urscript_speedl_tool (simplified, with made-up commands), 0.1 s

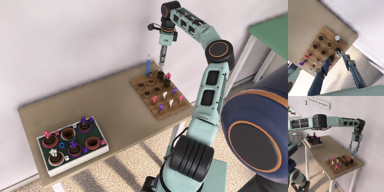R 156 849 958, -1 100 0, 11 0 99, 48. Base. Camera 1018, 6 77 64, 100 -7 0

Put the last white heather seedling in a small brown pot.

speedl(in_tool([-0.015, 0.014, 0.044, 0.00, 0.00, 0.00]), a=5)
rq_move(166)
set_base([0.000, 0.000, 0.00])
